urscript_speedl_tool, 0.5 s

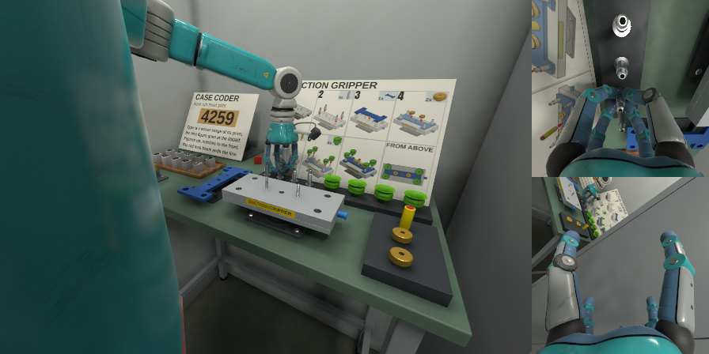R 425 -46 -132, -13 17 98, 97 -20 16, 126, tips 0 -73 123, 72 0 123, 0 72 123, -72 0 123. L 40 211 543, -1 100 0, 24 0 -97, 12, tips 0 12 123, 13 0 123, 0 -13 123, -13 0 123. Base. Head 59 23. Camera 254, 0 40 92, 100 0 0

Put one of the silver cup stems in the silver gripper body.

speedl(in_tool([0.000, 0.000, 0.000, 0.00, 0.00, 0.00]), a=5) # right
rq_move(0) # right
set_thumb([0.000, 0.000, 0.000]) # right
set_index([0.000, 0.000, 0.000]) # right
set_middle([0.000, 0.000, 0.000]) # right
set_ring([0.000, 0.000, 0.000]) # right
speedl(in_tool([0.001, 0.001, -0.037, 0.00, 0.00, 0.00]), a=5) # left
rq_move(255) # left
set_thumb([0.000, -0.016, -0.009]) # left
set_index([-0.023, 0.000, -0.014]) # left
set_middle([0.000, 0.024, -0.013]) # left
set_ring([0.024, 0.000, -0.014]) # left
set_base([0.000, 0.000, 0.000])
set_head([0.00, 0.00])
